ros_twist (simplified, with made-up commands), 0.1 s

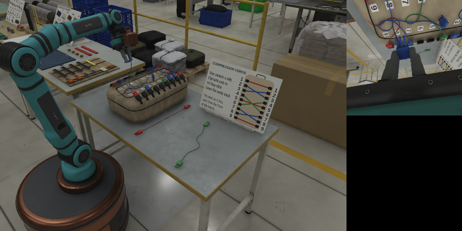R 445 152 312, 19 -40 -90, 90 44 0, 22. Camera 107 -1217 884, 34 76 -56, 91 -41 0

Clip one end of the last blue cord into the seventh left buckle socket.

twist: {linear: {x: 0.026, y: 0.088, z: -0.192}, angular: {x: -0.10, y: -0.06, z: -0.05}}
gripper: {position: 0.000}
